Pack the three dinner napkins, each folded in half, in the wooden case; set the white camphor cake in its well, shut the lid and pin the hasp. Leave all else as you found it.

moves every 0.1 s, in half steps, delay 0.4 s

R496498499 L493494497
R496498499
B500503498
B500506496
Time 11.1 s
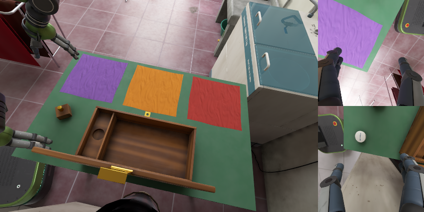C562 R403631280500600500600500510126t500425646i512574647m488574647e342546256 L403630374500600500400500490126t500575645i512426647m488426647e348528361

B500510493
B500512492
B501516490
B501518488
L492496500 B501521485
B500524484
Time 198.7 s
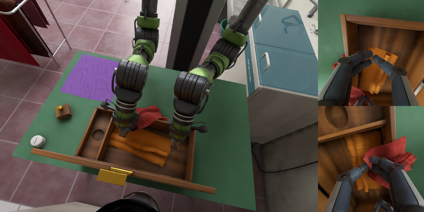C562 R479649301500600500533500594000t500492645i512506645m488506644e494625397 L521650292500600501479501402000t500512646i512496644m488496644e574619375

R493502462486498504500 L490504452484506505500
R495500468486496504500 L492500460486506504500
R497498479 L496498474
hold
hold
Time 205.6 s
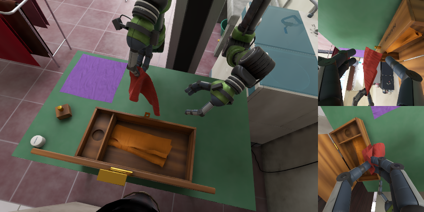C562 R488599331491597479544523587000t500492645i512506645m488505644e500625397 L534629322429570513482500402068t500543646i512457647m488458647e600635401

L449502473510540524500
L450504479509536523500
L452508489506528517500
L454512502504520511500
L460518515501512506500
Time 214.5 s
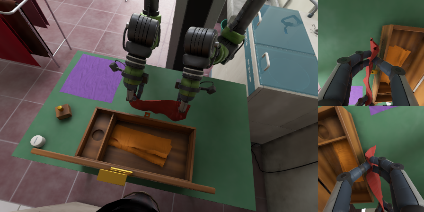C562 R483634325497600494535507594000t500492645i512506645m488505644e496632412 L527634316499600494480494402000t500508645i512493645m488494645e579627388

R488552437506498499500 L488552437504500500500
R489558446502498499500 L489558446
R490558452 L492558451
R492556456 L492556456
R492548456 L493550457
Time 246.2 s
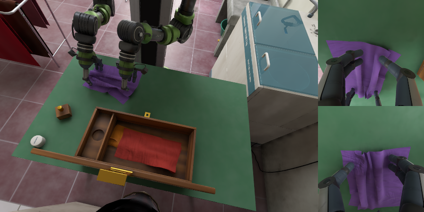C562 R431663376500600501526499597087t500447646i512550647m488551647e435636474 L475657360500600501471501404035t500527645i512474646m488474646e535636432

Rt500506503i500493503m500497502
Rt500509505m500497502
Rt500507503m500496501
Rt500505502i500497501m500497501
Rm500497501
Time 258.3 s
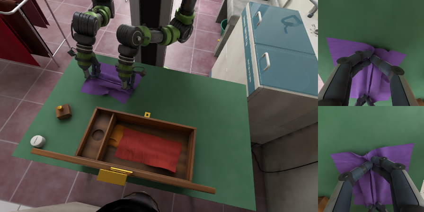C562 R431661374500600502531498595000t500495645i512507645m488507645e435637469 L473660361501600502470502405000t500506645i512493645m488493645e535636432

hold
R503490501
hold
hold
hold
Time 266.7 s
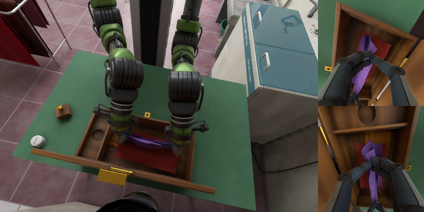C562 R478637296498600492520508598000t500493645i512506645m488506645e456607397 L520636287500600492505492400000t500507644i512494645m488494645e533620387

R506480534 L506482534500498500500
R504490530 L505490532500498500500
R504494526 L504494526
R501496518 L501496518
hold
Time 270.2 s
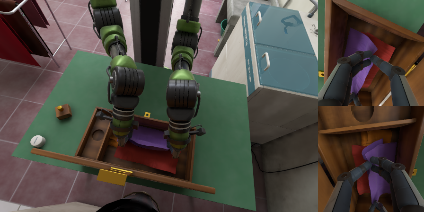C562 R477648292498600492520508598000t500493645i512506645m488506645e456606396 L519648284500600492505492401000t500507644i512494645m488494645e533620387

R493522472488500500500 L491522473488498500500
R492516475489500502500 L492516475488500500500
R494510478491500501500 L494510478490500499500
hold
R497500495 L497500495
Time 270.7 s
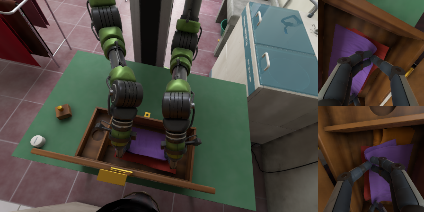C562 R475654285496599485520516597000t500493645i512506645m488506645e456603393 L517654276501599484506484401000t500507644i512494645m488494645e532619386

hold
hold
hold
hold
hold
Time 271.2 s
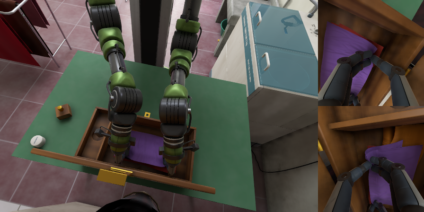C562 R475656281496598480520520596000t500493645i512506645m488506645e456602392 L516656272501598479506479402000t500507644i512494645m488494645e532618385

R500484504496500500500 L499484503497500499500
R500468504492500502500 L500468504493500500500
R499452505489500502500 L500452504490500499500
R499444505488500503500 L499444505488500500500
R499438503488500503500 L498436501487500498500
R498436501488500503500 L497434499487500498500
R498432497488500503500 L498432497486500499500
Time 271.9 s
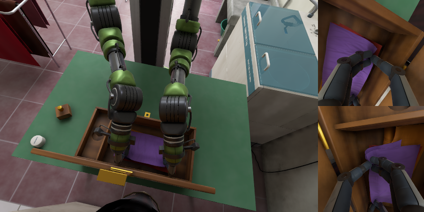C562 R475653281495597477519524595000t500493645i512506645m488506645e456604394 L516652272501597476506476403000t500507644i512494645m488494645e532619386

R497430495488500503500 L497430495486500499500
R497432495486500504500 L497432495486502499500
R496438493488500503500 L497438495487502498500
R496450493489500502500 L498448492490500499500
R496460493491500501500 L498460492491500501500
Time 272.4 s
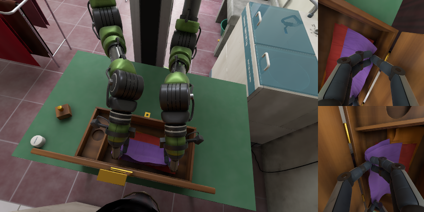C562 R474641280493595469519532593000t500493645i512506645m488506645e456606396 L516641271502595468506468405000t500507644i512494645m488494645e531620387

R497474495494500501500 L497474495
L499488498496500500500
R500498500 L498498501
R499504503 L499504503500500500500
R500510507504500500500 L500510507506500499500
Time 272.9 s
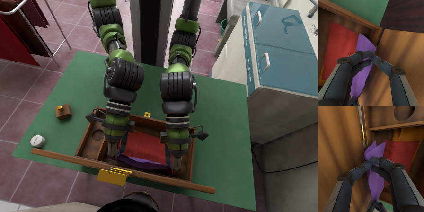C562 R474629278492592461518540590000t500493645i512506645m488506645e456606396 L516629269502592460505460408000t500507644i512494645m488494645e531619386

R501514513511500498500 L501514513512500500500
R502518520517500497500 L502518520517500502500
R504522526520500495500 L504520526522500501500
R505522532524500493500 L507522531524502502500
R506524538525500495500 L508522537526502501500
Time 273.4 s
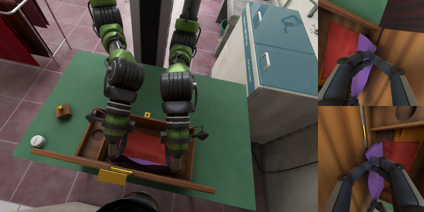C562 R474630278492592463518538591000t500493645i512506645m488506645e456605396 L516630270502593462505462408000t500507644i512494645m488494645e531618385

R505524541526500494500 L508524542526502501500
R506526543527500495500 L507524544526500501500
R505528541529498494500 L506528543529500502500
R506532538531496493500 L508532542531500501500
R504534535531496493500 L507536540533500501500
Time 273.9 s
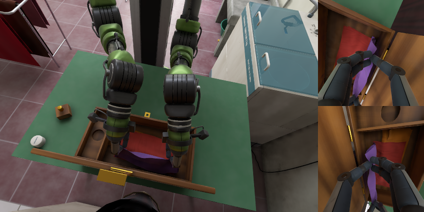C562 R476636285495598479519522596000t500493645i512506645m488506645e456604395 L517635276501598478505478403000t500507644i512494645m488494645e532618384

R505536532531496493500 L507536540533500501500
R505538532531496493500 L507538535532500502500
R506540529529496494500 L506538534529500502500
R505540527529496494500 L507540531529500502500
R503540524527498495500 L506540529528500500500
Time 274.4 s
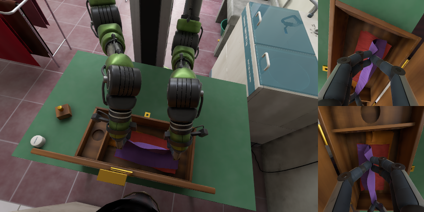C562 R477643293500600500518500598000t500493645i512506645m488506645e456602392 L519643285500600500505500400000t500507644i512494645m488494645e533617383

R502536520525498495500 L505536525526498501500
R501534518521498497500 L503534521522498501500
R502528515517498497500 L502528520519498501500
R502522515515498498500 L501522518514500501500
R500514512 L502512511
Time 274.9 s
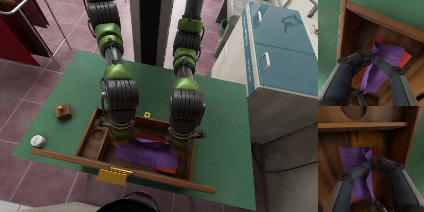C562 R478652298503598521515479596000t500493645i512506645m488506645e456595387 L520651292499598521505521402000t500507644i512494645m488494645e533615380

L500506507
L499500503
hold
hold
hold
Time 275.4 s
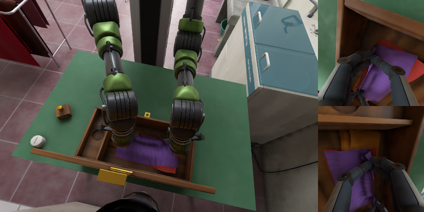C562 R479656300504595531514469594000t500493645i512506645m488506645e456589384 L521656294498595530505531405000t500507644i512494645m488494645e534614379

hold
R499496505
hold
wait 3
R500498507502502499500t500487501i500512502m500512502 L499498503502500499500t500513501i500488502m500487502
R499498510502504499500t500485500i500514502m500514501 Lt500515501i500485502m500485502
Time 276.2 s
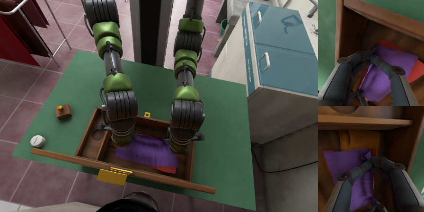C562 R479656301504595531514469594000t500493645i512506645m488506645e456590384 L521656294498595530505530405000t500507644i512494645m488494645e534614379

R501498513502506499500t500488500i500511502m500512501 L499500503503500501500t500512501i500488502m500488502
R499498514502506499500t500497500i500504500m500504500 L499500503503500501500t500503500i500496500m500497500
R500496512502506499500i500499500 L499498503t500498500i500501500m500501500
R498494508t500502500i500499500m500499500 L499494503
R499488505498502501500m500499500 L498488501
R498480504496500500500 L498478501496500500500
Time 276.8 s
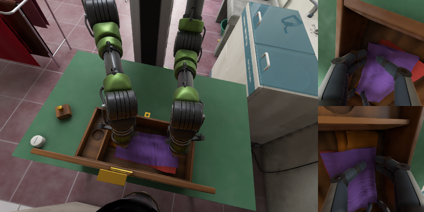C562 R479656302505595532516468593021t500480645i512518647m488518646e456591385 L521656294498595532505532405022t500520646i512481647m488481647e534613378

R499464503489502502500 L498462501488500500500
R498448501483502503500 L497448499481500499500
R499430498474502506500 L497432495473500497500
R496422493467502508500 L496422489466500497500
R495420487461500509500 L493420483461500497500
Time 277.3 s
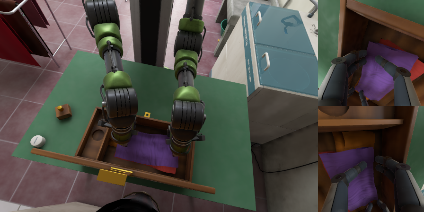C562 R479654302506595531518469593019t500482645i512517647m488517646e456593386 L521654294498595531505531405018t500518645i512483647m488483647e534613378

R494426482460500507500 L492426482461500497500
R495448487471500506500 L494448485471500498500
hold
L499490498
hold
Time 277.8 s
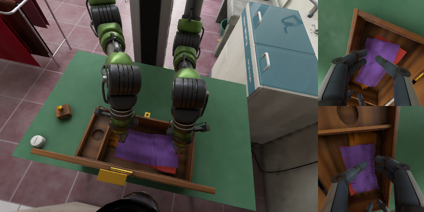C562 R479640300502600510520490597018t500482645i512517647m488517646e456602392 L521640291499600510506510401018t500518645i512483647m488483647e533616382

hold
R499498503
R482498501500502500500t500491500i500509500m500509500 L497488506494498501500t500509500i500492500m500492500
R452498498498508501500t500483500i500517500m500517500 L494472513485496502500t500516500i500484500m500484500
R414496495496516500500t500481500i500519500m500519500 L492458518477494504500
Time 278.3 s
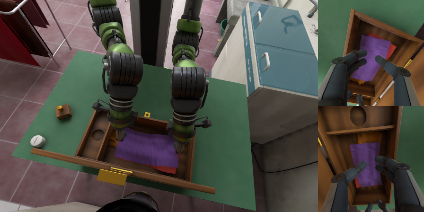C562 R478636298500600500520500598018t500482645i512517647m488517646e457605395 L520636289500600500506500400018t500518645i512483647m488483647e533618384

R382496493496522500500i500514500 L490450522474492506500
R361496493495524499500t500493500 L492456521475492505500
R354496493496526500500
R353500494496522500500 L497488506
R356500492497520502500
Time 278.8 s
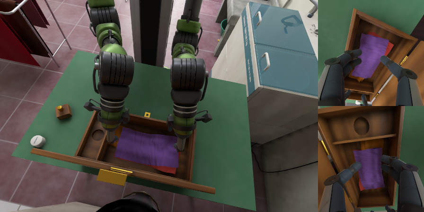C562 R467635297500600499527501596054t500464645i512535647m488535646e452606395 L519630291498599490509490401047t500533646i512468647m488468647e533620388

R359506492498514501500
R363508495500508500500
R365512498502504499500
R366512500503500501500
R366514500504500500500
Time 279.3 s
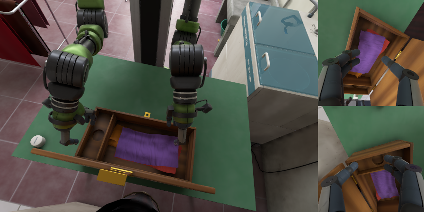C562 R437636295499600496542504591060t500461646i512538647m488537646e439608395 L518627292497598483511483402050t500534646i512467647m488467647e533622390

R367514499 L499498503
R377520500504500500500
R395530499
R421538500
R450546502
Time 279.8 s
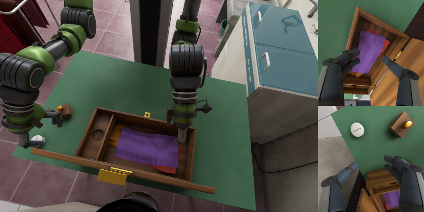C562 R411638294500600498543502590060t500461646i512538647m488537646e429608394 L518627293497598483511483402050t500534646i512467647m488467647e533622390

R474540504
R490526503
hold
R501500502500500500500
hold
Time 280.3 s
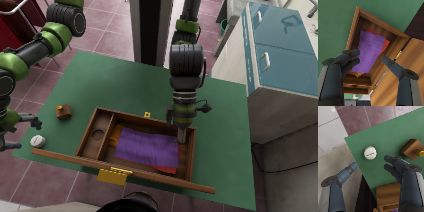C562 R392647294500600500543500590060t500461646i512538647m488537646e419605393 L518627293497598483511483402050t500534646i512467647m488467647e533622390

hold
hold
hold
L501498502
R503498501
L503498501
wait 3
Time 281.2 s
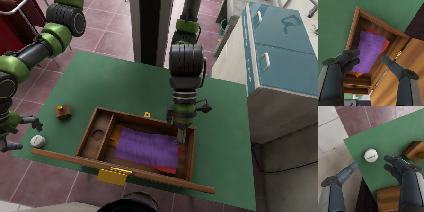C562 R392648294500600500543500590060t500461646i512538647m488537646e419605393 L518627293497598483511483402050t500534645i512467647m488467647e533622390

R499516503
R499532503
R498548504
R498552501
R498548501
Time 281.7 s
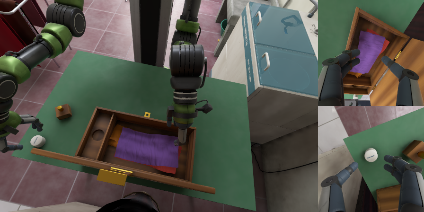C562 R392648294500600500543500590060t500461646i512538647m488537646e419605393 L519627292497598483511483402050t500534646i512467647m488467647e533622390

R499538503
R499522503
hold
R501500502
hold
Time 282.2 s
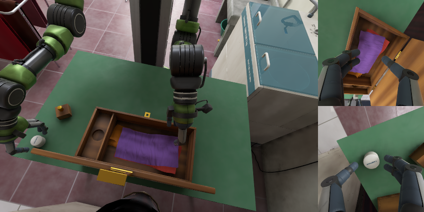C562 R392659294500600501543500590060t500461646i512538647m488537646e419605394 L519627292497598483511483402050t500534646i512467647m488467647e533622390

hold
Rt500505500i500495500m500495500
hold
Rt500505500i500495500m500495500
Rt500505500i500495500m500495500
Rt500505500i500495500m500495500
Rt500505500i500495500m500495500
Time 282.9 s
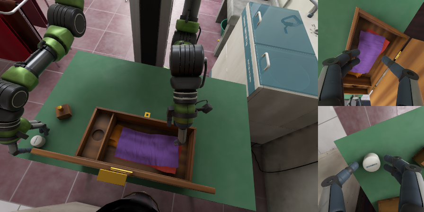C562 R392660294500600500543500590054t500464646i512535647m488534646e419606394 L519627292497598483511483402050t500534646i512467647m488467647e533622390

Rt500505500i500494500m500495500
Rt500505500i500494500m500495500
Rt500505500i500494500m500495500
Rt500505500i500494500m500495500
Rt500502499i500498499m500499500
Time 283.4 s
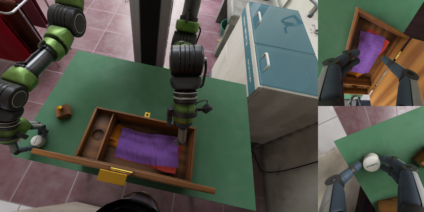C562 R392660294500600500543500590041t500470646i512529647m488528646e419606394 L519627292497598483511483402050t500534646i512467647m488467647e533622390

Rt500506498i500496498m500497499
Rt500510497i500493497m500494498
Rt500512497i500491498m500492498
R501490502t500511497i500491498
R502478503i500490498
R506456503500498500500m500492498
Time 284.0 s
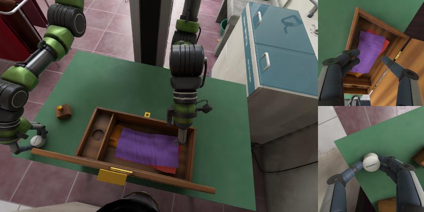C562 R392660294500600500543500590034t500474645i512525647m488525647e419606394 L519627292497598483511483402050t500534646i512467647m488467647e533622390

R512434505
R523414507500496500500
R533400509500496500500
R554402510500492500500
R581418508500490500500
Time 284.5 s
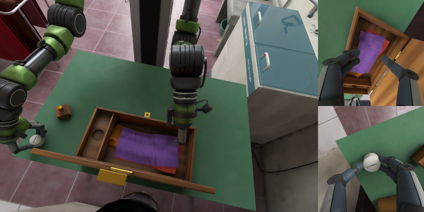C562 R392657294500600500543500590033t500475645i512525647m488524646e419606394 L519627292497598483511483402050t500534645i512467647m488467647e533622390

R610444510500486500500
R635468509500484500500
R651484509502480499500
R660492508502480499500
R656496508500480500500
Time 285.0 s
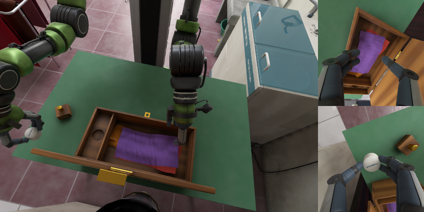C562 R403638295500600500538500592033t500475645i512525647m488524646e425606394 L519627292497598483511483402050t500534645i512467647m488467647e533622390

R647502509500482500500 L499498503
R623514509500486500500
R593530508
R560542507
R531548505499498498500
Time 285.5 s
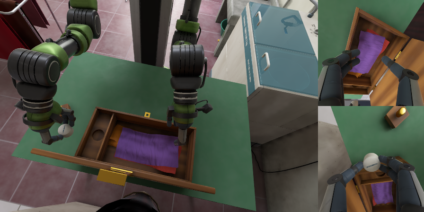C562 R434635296499600500525500597033t500475645i512525647m488524646e438609395 L519627292497598483511483402050t500534646i512467647m488467647e533622390

R512542505
hold
hold
hold
hold
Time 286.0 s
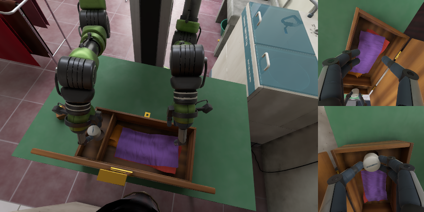C562 R450641297499600500520500598033t500475645i512525647m488524646e443610397 L519627292497598483511483402050t500534646i512467647m488467647e533622390

hold
hold
R498498501
R497498502
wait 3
R501506502
R502512503
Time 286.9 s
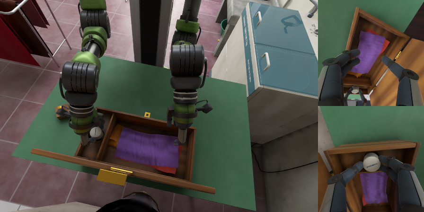C562 R450644297500600500520500598033t500475645i512525647m488524646e443611398 L519627292497598483511483402050t500534646i512467647m488467647e533622390

R502518503
R502522503
R500522504
R499520503
hold
hold
